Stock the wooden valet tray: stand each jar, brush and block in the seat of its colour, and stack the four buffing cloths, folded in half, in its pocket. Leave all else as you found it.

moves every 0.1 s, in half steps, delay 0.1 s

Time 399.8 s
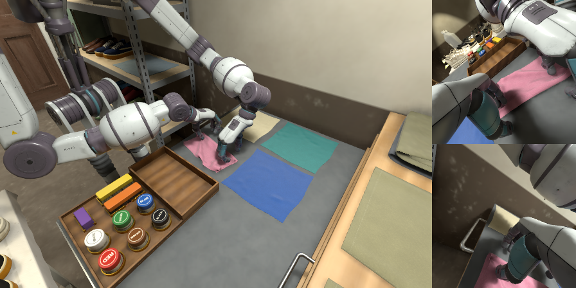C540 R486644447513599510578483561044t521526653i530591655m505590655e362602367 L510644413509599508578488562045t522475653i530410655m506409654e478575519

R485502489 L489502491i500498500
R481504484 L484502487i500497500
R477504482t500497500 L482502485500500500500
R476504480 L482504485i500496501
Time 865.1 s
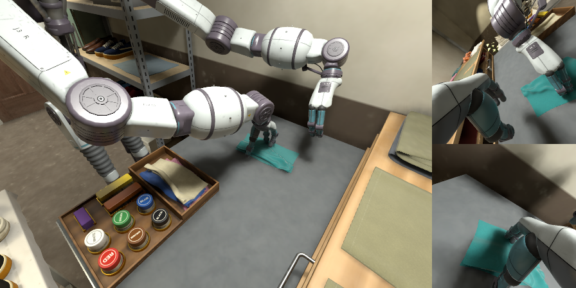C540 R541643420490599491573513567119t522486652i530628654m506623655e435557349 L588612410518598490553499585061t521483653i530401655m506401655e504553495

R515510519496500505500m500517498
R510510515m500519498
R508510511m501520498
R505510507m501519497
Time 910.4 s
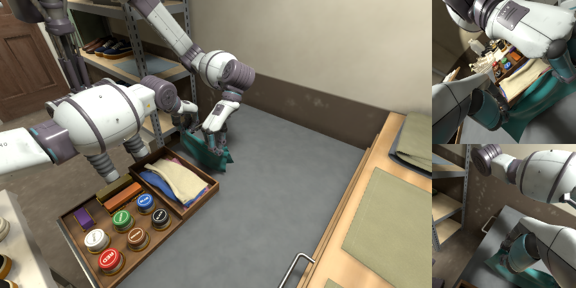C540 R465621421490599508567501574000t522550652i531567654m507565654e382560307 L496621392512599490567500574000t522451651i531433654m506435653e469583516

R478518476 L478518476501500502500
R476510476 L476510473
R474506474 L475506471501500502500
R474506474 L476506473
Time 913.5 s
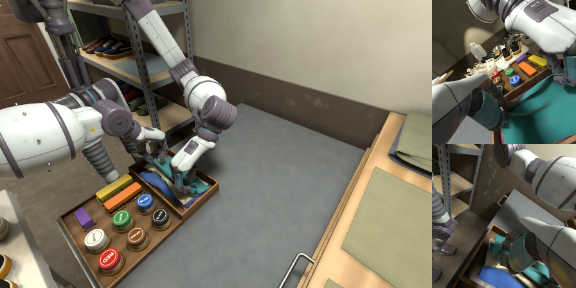C540 R438632391493599492567511573000t522550652i531567654m507565654e350548294 L470632363493599492567511573000t522451651i531433654m506435653e461592488

R494500495497500502500 L498504497
R493500493497500502500 L497504495497500502500
R491500491497500502500 L497506495495500503500
R490502490496500505500 L495508496496500505500
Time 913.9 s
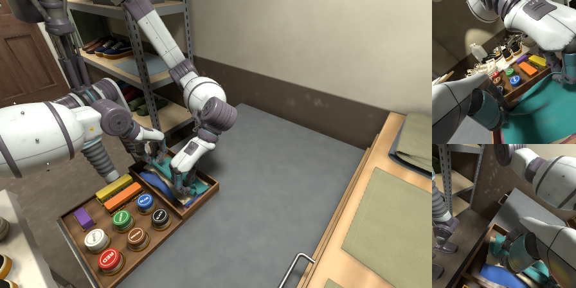C540 R437632390491599490567513573000t522550652i531567654m507565654e350548294 L469632362492599491567513573000t522451651i531433654m506435653e460592488

R490502490496500505500 L494506495496500505500
R493500490 L497504495
R493500493497500502500 L498504497497498502500
L498502497
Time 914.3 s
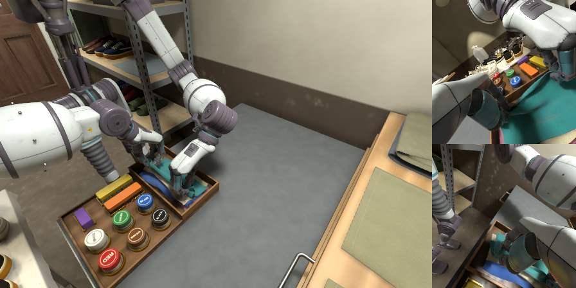C540 R435632388489599488566516573000t522550652i531567654m507565654e350547293 L468634361489599489567516573000t522451651i531433654m506435653e459593488

R497500500 L499502498498500501500
R499500498
hold
hold
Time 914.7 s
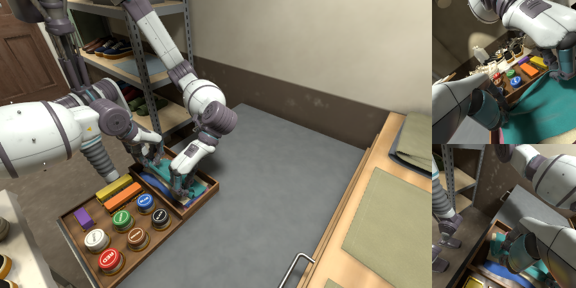C540 R434632387488598487566517573000t522550652i531567654m507565654e349547293 L468634361488599487566517573000t522451651i531433654m506435653e458593488

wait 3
R500500500502500499500 L500500500502500499500
R501500502505500497500 L500500500504500495500
R501500502507500493500 L500500500507500493500
R501500502510500490500 L500498500509500491500e503500490
R501502502512500489500 L500498500509500491500
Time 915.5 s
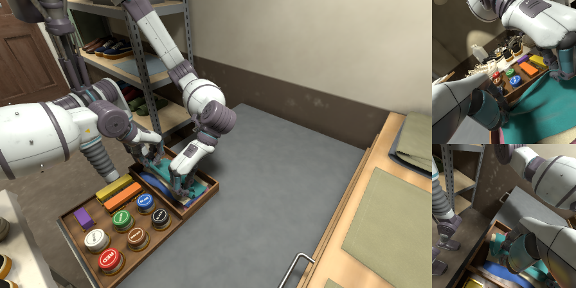C540 R435632388491599490567514573000t522550652i531567654m507565654e348546293 L468634361491599490567514573000t522451651i531433654m506435653e459593488

R502502503514500488500 L499500498510500490500
R502502503514500488500 L502500499512500489500
R501502502512500489500 L500498500512500489500
R501502502512500489500 L501500502510500490500
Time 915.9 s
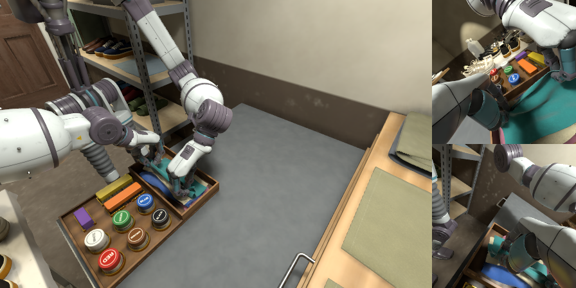C540 R436632389498600498567502574000t522550652i531567654m507565654e343545292 L468634361498600497567504574000t522451651i531433654m506435653e460592486

R501500502510500490500 L501500502510500493500
R501502502509500491500 L501500502508500494500
R501502502507500493500 L500500500507500495500
hold
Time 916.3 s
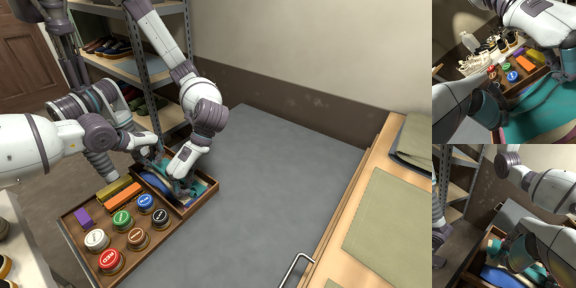C540 R436632389505600505567493574000t522550652i531567654m507565654e339543292 L469634362503600504567495574000t522451651i531433654m506435653e462591484

R500500500503500498500
hold
R500500500
hold
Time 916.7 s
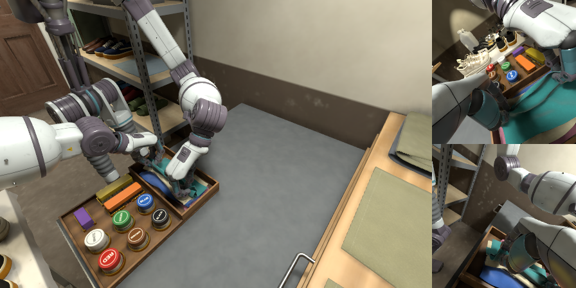C540 R436632389507599508567490574000t522550652i531567654m507565654e338543292 L469634362504600505567493574000t522451651i531433654m506435653e463591483

hold
R501496502 L500496500
R502492503498500501500 L501490502
R506482505 L502480503499500498500
R509474509498500504500 L505472507
R511466512499500506500e524494496 L506464508497500500500
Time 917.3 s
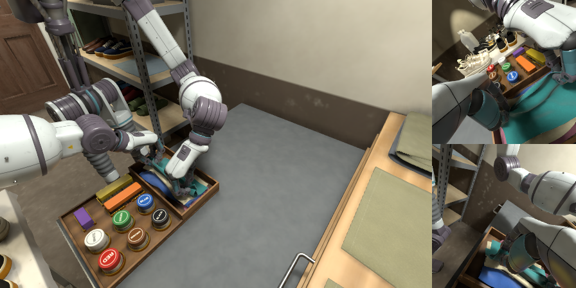C540 R437631390506600507567490574000t522550652i531567654m507565654e339543291 L469632362505600505567493574000t522451651i531433654m506435653e463591483

R512464514499500506500e527494496 L509460509496502501500
R515460514499500506500e527496496 L510460510496502501500
R514462517499500506500e526500499 L511460512494500499500
R516462516499500506500e527500496 L510460515
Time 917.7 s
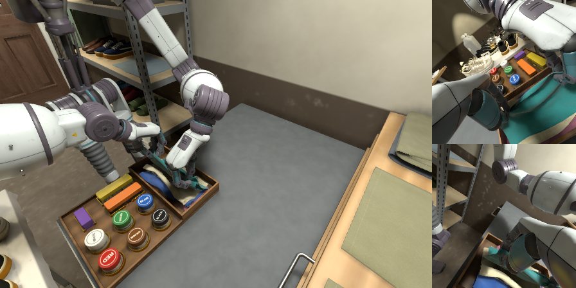C540 R439624393503600506567493574000t522550652i531567654m507565654e343542291 L471624364505600502567495574000t522451651i531433654m506435653e465589485

R516462516e529498497 L513460515494500499500
R517464517499500506500e533500499 L514462517494500499500
R520464518499500506500 L517464520494500499500
R523466523499500506500 L522466524494500499500
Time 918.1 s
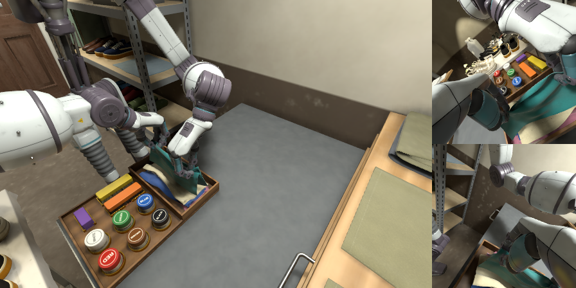C540 R442616396500600506567496574000t522550652i531567654m507565654e349542290 L473617367506600498567497574000t522451651i531433654m506435653e467589489

R523474526502500506500 L521474527496500498500
R525478529502500506500 L524476527495500496500
R528480529501500504500 L527478528495500496500
R529486531500500503500 L527486532496500498500
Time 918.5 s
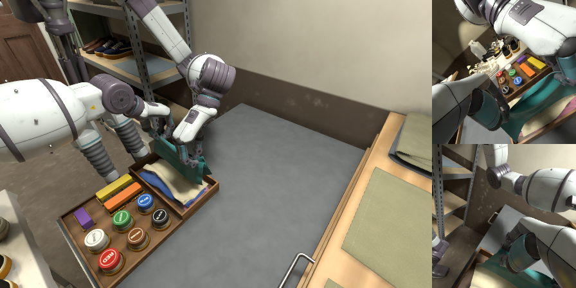C540 R446610401496600506567498574000t522550652i531567654m507565654e357544292 L477610372508600495567499574000t522451651i531433654m506435653e469587495

R529490531501500504500 L528490534496500498500
R529494531 L530492533496500498500
R531496530501500502500 L530494533
R530500533501500502500 L530498533499500498500e502496528
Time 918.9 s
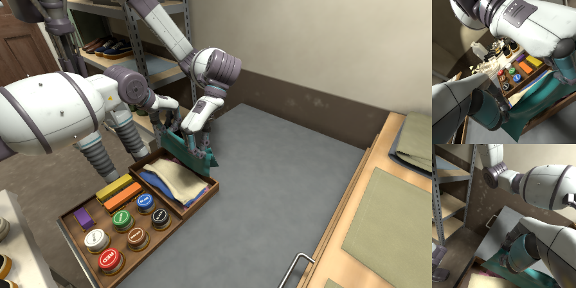C540 R452608407493600506567500574000t522550652i531567654m507565654e367547295 L483608378510599491567500574000t522451651i531433654m506435653e471585502

R530500533 L530500533499500498500
R529504531501500502500 L528506534499500498500
R529506531 L530506533498500497500
R529512531 L527510532
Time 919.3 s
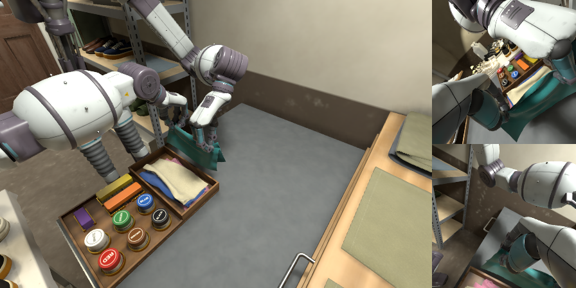C540 R458608413491599507567500574000t522550652i531567654m507565654e376551299 L489608385511599490567500574000t522451651i531433654m506435653e471584508

R526516531501500502500 L527514532
R523522526e528514519 L524522527
R518530519 L520530522
R510534510 L511536512
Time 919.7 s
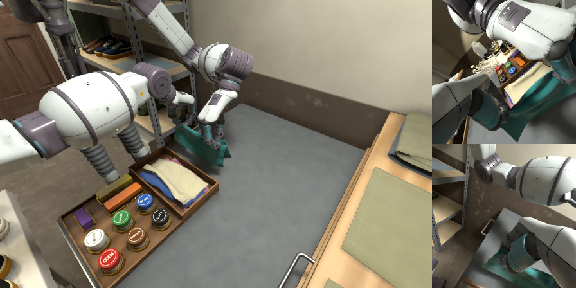C540 R463611419490599508567501574000t522550652i531567654m507565654e383555304 L494611391512599490567500574000t522451651i531433654m506435653e471582514

R503532505 L505532504
R500522500 L500524500
R499514498 L500514500
hold
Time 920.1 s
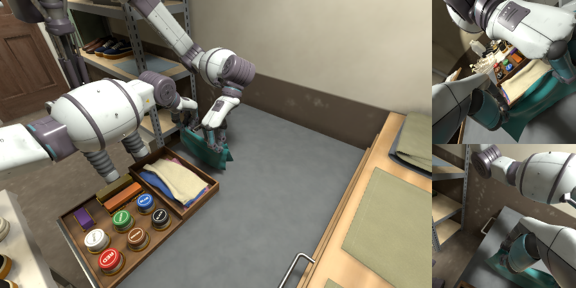C540 R465617421490599508567501574000t522550652i531567654m507565654e383557306 L496617392511599490567500574000t522451651i531433654m506435653e470583515

R500504500 L500502500
hold
hold
hold
